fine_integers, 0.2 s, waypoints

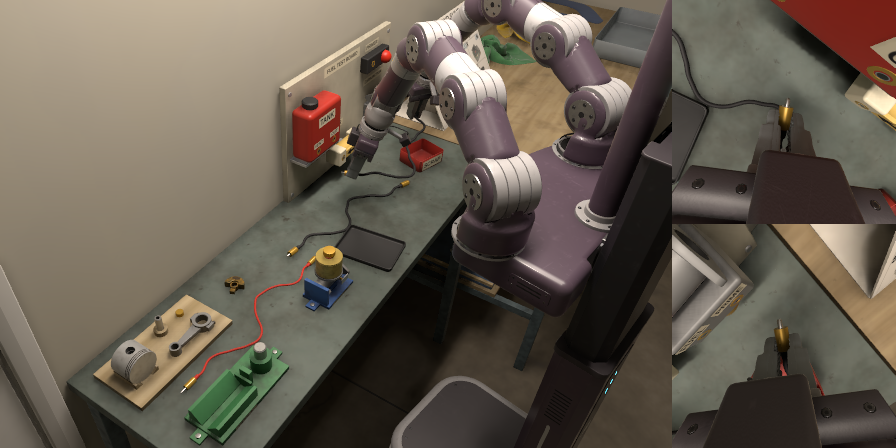R 593 -325 112, 26 -11 -96, -39 -92 0, 13. L 537 3 95, 26 18 -95, 57 -82 0, 13. Base. Camera -261 957 959, 51 -57 -64, -73 -68 3
59293,-32512,11152,29967,-6005,4305,1316,53654,326,9462,-28742,-8945,-4597,1279,0,0,0

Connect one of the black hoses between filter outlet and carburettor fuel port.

59187,-32361,11520,30566,-3663,4373,0,53768,-184,9471,-29393,-7209,-4691,5,2,7,-1
